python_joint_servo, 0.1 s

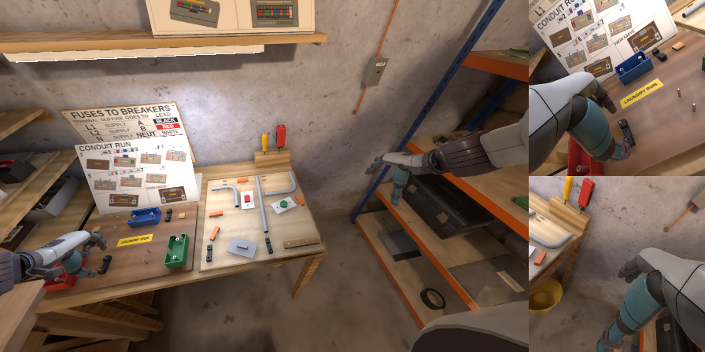R joints -2 130 -25 128 22 -15 104, 501 -480 1064, 0 0 -100, 100 0 0, 119, tips 21 -14 152, 30 130 154, 6 130 155. L joints 21 105 -51 129 21 -30 84, 427 499 932, 0 0 -100, -100 -7 0, 41, tips 21 -15 153, 21 -101 155, 9 -54 92. Torso joints 544. Base. Head -8 45. Camera 141 -10 1526, 70 -10 -71, -14 -99 0
right.servo_j([-0.031, 2.274, -0.441, 2.237, 0.389, -0.265, 1.822])
right.gripper.move(0.119)
right.move_thumb(0.021, -0.014, 0.152)
right.move_index(0.030, 0.130, 0.154)
right.move_middle(0.006, 0.130, 0.155)
left.servo_j([0.358, 1.833, -0.884, 2.252, 0.358, -0.516, 1.475])
left.gripper.move(0.041)
left.move_thumb(0.021, -0.015, 0.153)
left.move_index(0.021, -0.101, 0.155)
left.move_middle(0.009, -0.054, 0.092)
torso.move(0.544)
base.move(0.000, 0.000, 0.000)
head.move(-0.136, 0.784)

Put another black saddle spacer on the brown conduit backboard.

right.servo_j([-0.031, 2.274, -0.441, 2.236, 0.389, -0.265, 1.822])
left.servo_j([0.354, 1.840, -0.874, 2.259, 0.369, -0.510, 1.462])
left.move_thumb(0.021, -0.016, 0.153)
left.move_index(0.021, -0.099, 0.155)
